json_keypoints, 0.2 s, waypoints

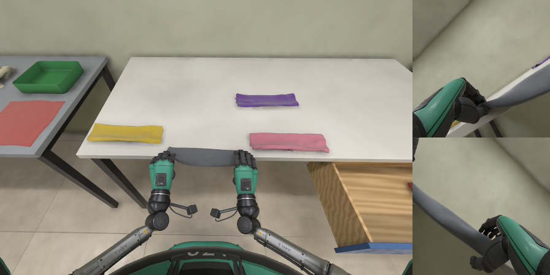R 431 -115 783, 86 -1 -50, 50 -1 86, 56, tips 15 11 124, 21 83 125, 4 83 126, -12 83 121, -28 85 109. L 436 127 812, 87 0 -49, -49 0 -87, 0, tips 15 -36 125, 21 -51 126, 3 -50 126, -12 -47 122, -28 -49 109. Base. Head 0 49. Camera 104 0 1359, 61 0 -79, 0 -100 0
{"right": {"points": [327.3, -114.8, 843.4, 411.8, -115.1, 750.0, 450.2, -115.6, 816.0], "thumb": [15.1, 11.4, 124.1], "index": [21.3, 82.6, 125.4], "middle": [4.4, 82.9, 125.6], "ring": [-12.3, 82.8, 121.4], "little": [-27.7, 85.1, 108.9]}, "left": {"points": [331.3, 127.8, 871.4, 430.6, 127.4, 803.4, 440.5, 127.4, 820.7], "thumb": [14.6, -35.8, 125.3], "index": [21.2, -51.1, 125.9], "middle": [3.0, -50.1, 126.5], "ring": [-12.2, -47.1, 122.0], "little": [-27.6, -49.1, 109.2]}, "base": [0.0, 0.0, 0.000], "head": [0.001, 0.850]}

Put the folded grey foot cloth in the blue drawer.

{"right": {"points": [328.2, -114.6, 842.8, 412.6, -115.0, 749.5, 451.0, -115.5, 815.1], "thumb": [15.1, 10.8, 124.7], "middle": [3.3, 81.3, 124.7], "ring": [-12.2, 82.9, 121.3], "little": [-27.7, 85.2, 108.9]}, "left": {"points": [331.8, 127.9, 871.0, 431.2, 127.3, 802.9, 441.1, 127.3, 820.3], "thumb": [20.3, -78.7, 101.8], "index": [18.6, -28.2, 114.5], "middle": [5.3, -36.2, 118.6], "little": [-27.7, -49.0, 109.2]}}
